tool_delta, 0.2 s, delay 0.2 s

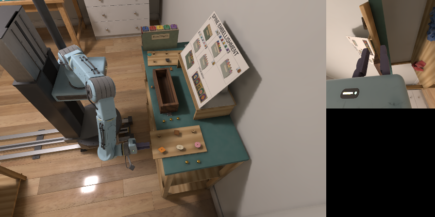R -48 877 350, 99 1 15, -1 100 0, 26. Base. Camera 1670, 3 83 55, 100 -4 0

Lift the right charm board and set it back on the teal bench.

R499480502491498500500 B500500500
